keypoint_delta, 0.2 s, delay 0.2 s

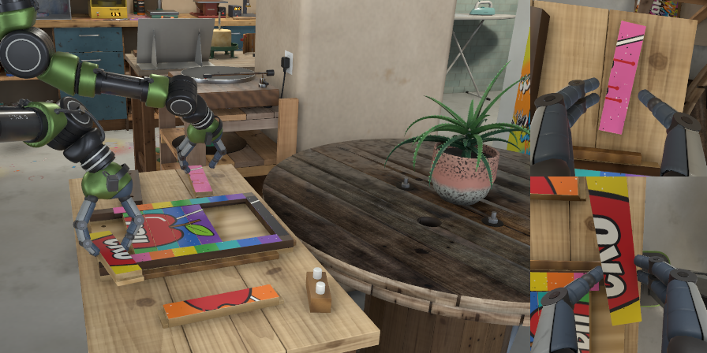R -270 498 927, 7 93 -37, -89 -11 -45, 38, tips 0 -27 144, 12 28 147, -12 29 146. L -159 512 1415, -17 92 35, 93 3 37, 53, tips 0 36 146, 12 -34 147, -12 -34 147. Base. Camera 1356, 1 36 93, 100 -3 0

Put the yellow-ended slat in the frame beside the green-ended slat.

R456503612498490480522498499t500532486i500472490m500471490 L499500501497500497505501501t500500500i500501500m500500500 B500500500
